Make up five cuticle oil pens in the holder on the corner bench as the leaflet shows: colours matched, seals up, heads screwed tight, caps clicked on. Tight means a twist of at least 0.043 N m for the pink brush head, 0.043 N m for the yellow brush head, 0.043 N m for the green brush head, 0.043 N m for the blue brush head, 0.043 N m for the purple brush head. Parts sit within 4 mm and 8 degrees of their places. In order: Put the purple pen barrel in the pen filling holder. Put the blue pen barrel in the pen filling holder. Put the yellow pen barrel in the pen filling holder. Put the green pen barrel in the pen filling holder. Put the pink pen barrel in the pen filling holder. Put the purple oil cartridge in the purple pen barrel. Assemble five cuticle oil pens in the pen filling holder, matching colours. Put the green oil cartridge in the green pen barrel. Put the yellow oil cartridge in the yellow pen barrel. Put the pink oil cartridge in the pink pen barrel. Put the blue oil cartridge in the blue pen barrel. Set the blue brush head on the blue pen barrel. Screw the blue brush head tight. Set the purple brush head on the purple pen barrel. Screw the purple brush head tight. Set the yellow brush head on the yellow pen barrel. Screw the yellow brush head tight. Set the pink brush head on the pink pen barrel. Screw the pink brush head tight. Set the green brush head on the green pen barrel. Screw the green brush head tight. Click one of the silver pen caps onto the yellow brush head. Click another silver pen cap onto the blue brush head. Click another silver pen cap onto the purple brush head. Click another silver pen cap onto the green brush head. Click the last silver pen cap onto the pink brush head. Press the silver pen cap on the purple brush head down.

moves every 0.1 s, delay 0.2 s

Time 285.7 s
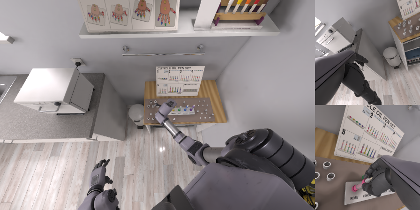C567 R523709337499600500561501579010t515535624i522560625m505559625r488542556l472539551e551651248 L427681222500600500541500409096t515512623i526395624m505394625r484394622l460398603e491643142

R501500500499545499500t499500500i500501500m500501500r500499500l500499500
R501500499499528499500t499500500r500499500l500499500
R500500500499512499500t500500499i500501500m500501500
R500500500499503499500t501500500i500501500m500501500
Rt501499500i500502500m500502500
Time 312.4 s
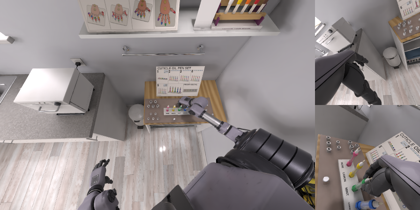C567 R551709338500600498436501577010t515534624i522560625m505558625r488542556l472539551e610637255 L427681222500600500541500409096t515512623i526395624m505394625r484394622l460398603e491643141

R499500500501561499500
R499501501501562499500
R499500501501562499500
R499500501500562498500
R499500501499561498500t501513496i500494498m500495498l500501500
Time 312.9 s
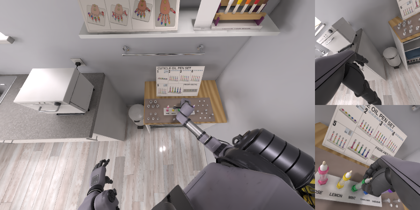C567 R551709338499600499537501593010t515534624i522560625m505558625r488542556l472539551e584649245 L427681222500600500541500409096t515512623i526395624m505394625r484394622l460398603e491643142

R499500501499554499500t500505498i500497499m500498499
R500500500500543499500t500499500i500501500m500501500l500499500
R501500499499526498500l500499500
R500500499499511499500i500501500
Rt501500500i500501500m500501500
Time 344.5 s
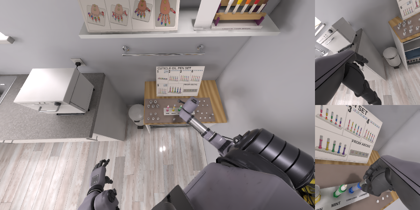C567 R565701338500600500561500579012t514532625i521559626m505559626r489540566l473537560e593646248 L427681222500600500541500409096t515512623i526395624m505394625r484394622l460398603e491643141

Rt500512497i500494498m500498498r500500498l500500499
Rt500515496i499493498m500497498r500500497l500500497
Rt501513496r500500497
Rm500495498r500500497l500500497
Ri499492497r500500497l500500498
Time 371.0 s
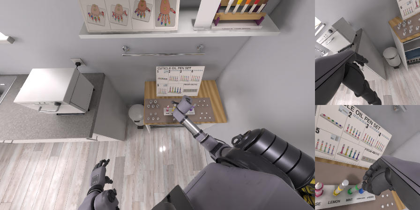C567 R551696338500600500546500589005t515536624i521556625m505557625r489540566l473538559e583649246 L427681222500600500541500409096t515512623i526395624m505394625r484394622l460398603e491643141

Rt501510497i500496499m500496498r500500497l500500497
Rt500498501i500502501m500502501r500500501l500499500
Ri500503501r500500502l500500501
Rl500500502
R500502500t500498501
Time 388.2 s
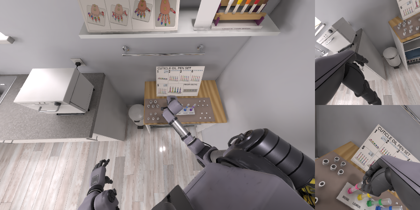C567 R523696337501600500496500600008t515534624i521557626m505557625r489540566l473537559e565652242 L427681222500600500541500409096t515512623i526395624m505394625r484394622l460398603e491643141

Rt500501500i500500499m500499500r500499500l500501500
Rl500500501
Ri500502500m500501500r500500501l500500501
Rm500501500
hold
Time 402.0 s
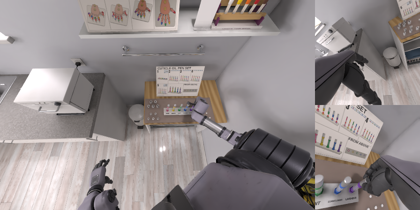C567 R579702338500600500548500588009t515535624i522561626m505558625r489540562l473538556e613635251 L427681222500600500541500409096t515512623i526395624m505394625r484394622l460398603e491643141

hold
Rr500501497l500501498
hold
R501499500
R501498501r500501499l500501498
R500497501
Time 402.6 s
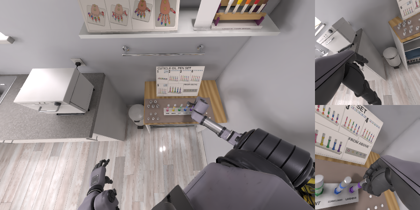C567 R579702338500600500548500588009t515535624i522560625m505557625r488541557l473538553e613635251 L427681222500600500541500409096t515512623i526395624m505394625r484394622l460398603e491643141

hold
R500499500t502514496m500494498r500501499l500501499
hold
hold
hold
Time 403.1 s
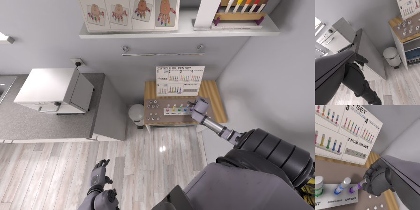C567 R579701338500600500548500588009t515535624i522560625m505557625r488542556l472540551e614634251 L427681222500600500541500409096t515512623i526395624m505394625r484394622l460398603e491643141

R500501499
R500502499
R500502500
R500502501
hold
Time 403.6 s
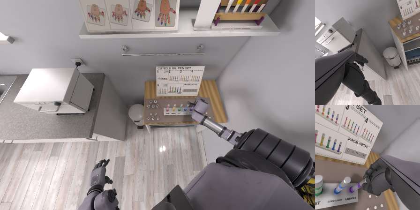C567 R579701338500600500548500588009t515535624i522560625m505557625r488543556l472540550e614634251 L427681222500600500541500409096t515512623i526395624m505394625r484394622l460398603e491643141

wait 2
Rt501507498i500496499m500497499
Rt500501500i500499500m500499500
Rt500499500i500501500m500501500
hold
Rt500500499i500501500m500501500
Rt500499500i500501500m500501500
Rt500495500i501505500m500506500
Rt500492500i501509500m500511499r500498505l500499504
Rt500494500i501506500m500508500r500497506l501498506
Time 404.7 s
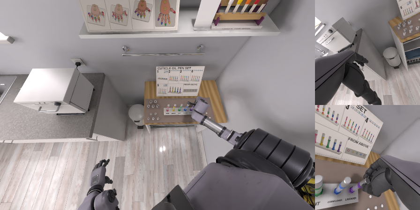C567 R579702338500600500548500588013t515533624i522562626m505559626r488543556l472540550e613635251 L427681222500600500541500409096t515512623i526395624m505394625r484394622l460398603e491643141

Ri500502500r500498508l501498506
Rl500499504
Rm500499500r500500504l500499503
Rl500500502
hold
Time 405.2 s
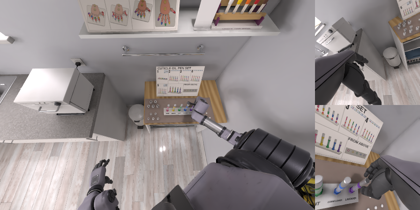C567 R579702338500600500548500588028t515526624i522569625m505569626r489540564l473538557e613635251 L427681222500600500541500409096t515512623i526395624m505394625r484394622l460398603e491643141

Rl500500501
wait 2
R500491500t500497500i500503500m500503500
R500482498t500494500i501506500m500507500
R501476491t500491500i501509500m500510500
R500475482t500491500i501508500m500509500
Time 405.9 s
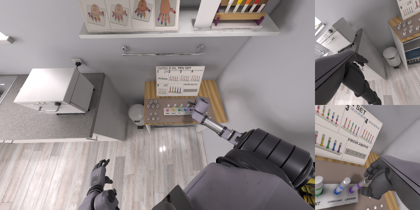C567 R579699338500600500548500588031t515524625i523570625m505569626r489540566l473537560e614634251 L427681222500600500541500409096t515512623i526395624m505394625r484394622l460398603e491643141

R500476470
R501479461
R502483455i500501500
R501486455
R500489458
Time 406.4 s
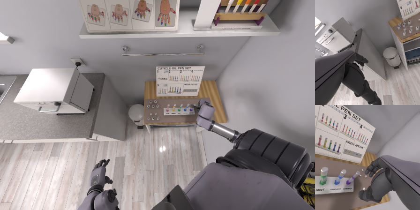C567 R579687324500600500548500588050t515514625i523579625m505580626r489540566l473537560e625625246 L427681222500600500541500409096t515512623i526395624m505394625r484394622l460398603e491643141

R501491462
R501496472
R501500481
R500501490
hold
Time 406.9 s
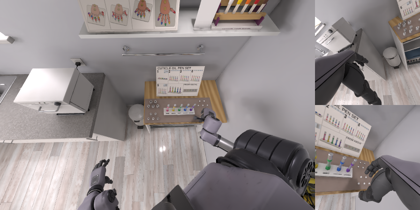C567 R580682305500600500548500588051t515514625i523579625m505580626r489540566l473537560e625620227 L427681222500600500541500409096t515512623i526395624m505394625r484394622l460398603e491643141

R500501500
hold
hold
hold
hold
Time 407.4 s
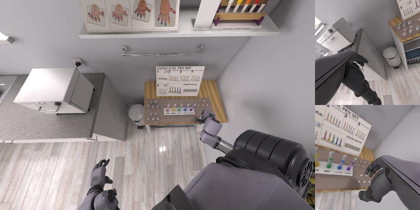C567 R580682303500600500548500588051t515514625i523579625m505580626r489540566l473537560e624620223 L427681222500600500541500409096t515512623i526395624m505394625r484394622l460398603e491643141

hold
hold
hold
hold
hold
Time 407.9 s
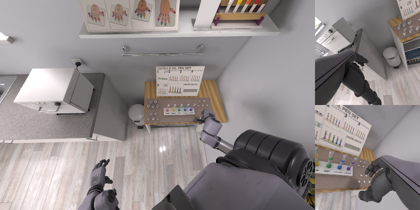C567 R580682303500600500548500588051t515514625i523579625m505580626r489540566l473537560e624620223 L427681222500600500541500409096t515512623i526395624m505394625r484394622l460398603e491643141

hold
hold
hold
hold
hold
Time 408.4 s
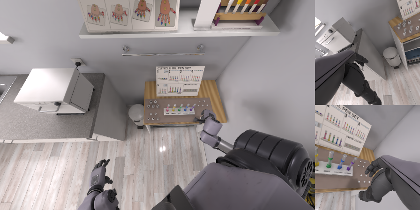C567 R580682303500600500548500588051t515514625i523579625m505580626r489540566l473537560e624620223 L427681222500600500541500409096t515512623i526395624m505394625r484394622l460398603e491643141

done
